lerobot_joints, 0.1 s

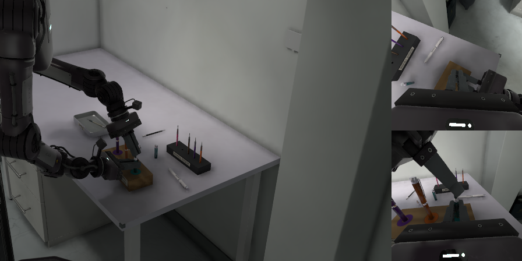R joints -5 8 -69 59 51 16 -151, 374 30 75, 92 33 -21, 34 -94 0, 9. L joints -16 17 -27 105 -22 -50 8, 374 29 122, 36 -37 -85, -72 -69 0, 5. Torso joints 899. Base. Camera 204 -1386 998, 22 85 -48, 97 -22 6
{"right_j1.pos": -5.5, "right_j2.pos": 7.8, "right_j3.pos": -68.8, "right_j4.pos": 59.2, "right_j5.pos": 51.0, "right_j6.pos": 16.0, "right_j7.pos": -150.9, "right_grip.pos": 9, "left_j1.pos": -15.8, "left_j2.pos": 17.2, "left_j3.pos": -27.4, "left_j4.pos": 105.3, "left_j5.pos": -22.0, "left_j6.pos": -50.0, "left_j7.pos": 8.2, "left_grip.pos": 4, "t1.pos": 898.9, "forward.pos": 0.0, "left.pos": 0.0, "turn_left.pos": 0.0}

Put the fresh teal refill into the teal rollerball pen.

{"right_j1.pos": -5.4, "right_j2.pos": 7.8, "right_j3.pos": -68.8, "right_j4.pos": 59.2, "right_j5.pos": 50.9, "right_j6.pos": 16.1, "right_j7.pos": -150.8, "right_grip.pos": 0, "left_j1.pos": -15.6, "left_j2.pos": 17.2, "left_j3.pos": -27.6, "left_j4.pos": 104.5, "left_j5.pos": -21.6, "left_j6.pos": -49.3, "left_j7.pos": 7.9, "left_grip.pos": 20, "t1.pos": 898.9, "forward.pos": -0.1, "left.pos": -0.2, "turn_left.pos": 0.0}
